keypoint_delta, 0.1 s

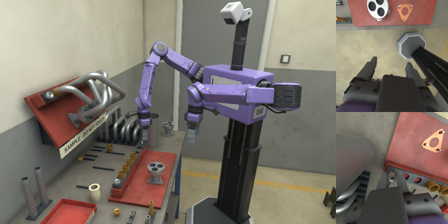R -126 602 1151, 0 100 0, 33 0 -94, 27. L 129 472 912, 0 100 0, 38 0 92, 81. Base. Camera 1523, 1 36 93, 100 -2 0

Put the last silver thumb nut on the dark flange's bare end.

R496502501503500491496500510
